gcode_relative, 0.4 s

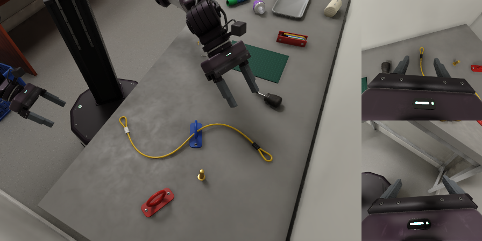R 398 -103 771, 37 68 -64, 93 -21 32, 110. L 665 436 948, 72 27 -64, 34 -94 0, 66. Camera 1005 190 1419, -55 13 -82, 29 95 -5

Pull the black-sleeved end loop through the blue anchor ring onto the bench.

M2
